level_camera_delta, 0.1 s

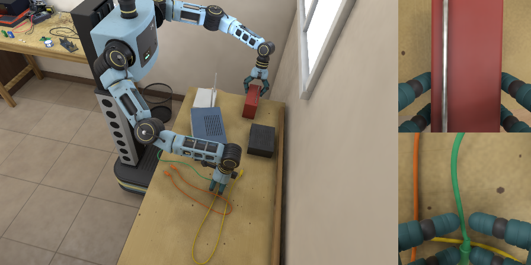R 93 941 514, -15 99 5, 30 0 95, 6, tips 19 -11 108, 19 11 109, -19 12 109, -19 -12 109. L 302 867 1003, -12 95 -28, -96 -3 28, 55, tips 19 37 127, 19 -35 126, -19 -35 126, -19 36 126. Base. Camera 946, 2 77 64, 100 -2 0

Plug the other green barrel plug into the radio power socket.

R498502501504500505499t500500500i500500500m500496498r500503498 L500504500500500500485t500478495i500534486m500535487r500465488 B500500500
